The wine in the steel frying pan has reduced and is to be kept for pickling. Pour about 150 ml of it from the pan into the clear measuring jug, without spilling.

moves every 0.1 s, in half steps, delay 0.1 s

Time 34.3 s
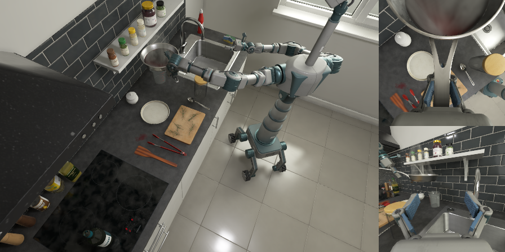C559 R561779601403474496496499600096e695794603 L464774506477590537590505544005e555731461

L471546465500490509500
L475534474496492511500
L482516490493494510500
L496488511492498510500
L506468523494502511500
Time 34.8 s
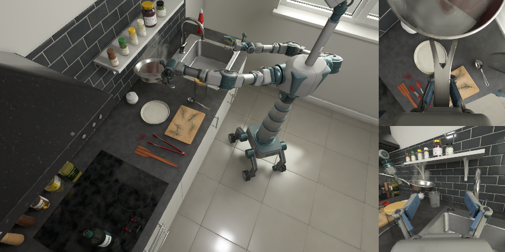C559 R560779601403474496496499600096e695794603 L457784503473595518586515548005e551731468

L511458524499504512500
L511460519502502510500
L508462512504500509500
L506466508504500509500
L505468506504500509500
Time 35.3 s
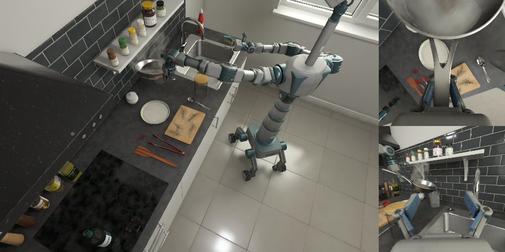C559 R561779601403474496496499600096e695794603 L459777508471596507587523545005e551726474

L506468508504500509500
L506468508504500509500e489494529
Re489492494 L506468508504500509500e489494529
L509468509503500512500e487498519
Re490482492 L508464507503500512500e488496512
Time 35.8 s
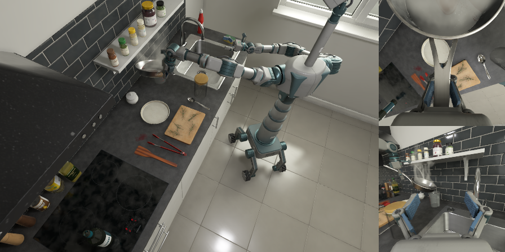C559 R560778602404474496496499600096e695795604 L458772511471596499586527543005e552722481

L510470507505500511500e485502511
Re490482492 L508466507505500511500e484498514
L509472509505500511500e484502512
Re490484492 L508468512502502510500e483500515
L509476509504502509500e483504510
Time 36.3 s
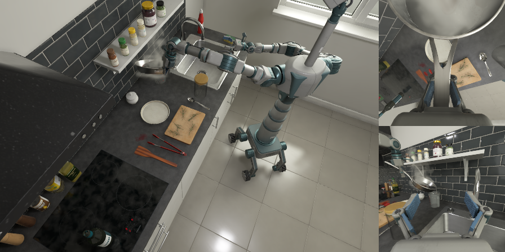C559 R561779602403474496496499600096e695795604 L459768513470595492586531540005e552720486

L507476506507502510500e485504507
Re489488494 Le487510500
Le486508498
Le485508496
L508486498e484508499
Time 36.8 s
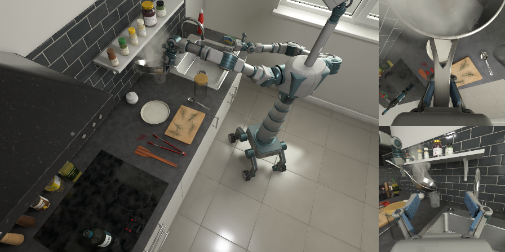C559 R560779601403474496496499600096e695795604 L459767514469595490586532539005e552719488

hold
hold
L506484499510500508500
L506486499
hold
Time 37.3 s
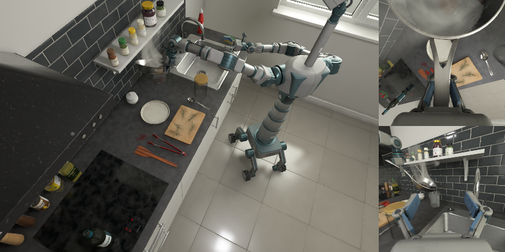C559 R561779601403474496496499600096e695795604 L459767514468594490586533539005e552719488

L506486499
hold
hold
hold
hold
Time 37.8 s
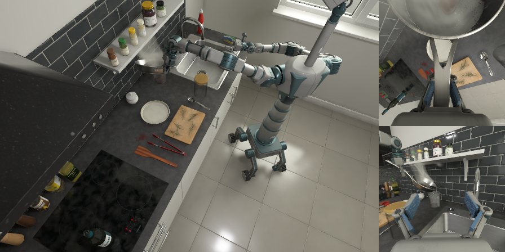C559 R561779601403474496496499600096e695795604 L459767514469594490586533539005e552719487

hold
hold
hold
hold
hold
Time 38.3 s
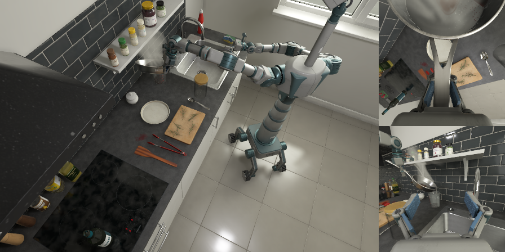C559 R561779601403474496496499600096e695795604 L459767514469594490586533539005e552719487

hold
hold
hold
hold
hold
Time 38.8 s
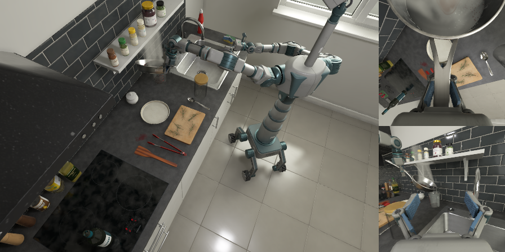C559 R561779601403474496496499600096e695795604 L459767514469594490586533539005e552719487

hold
hold
hold
hold
hold
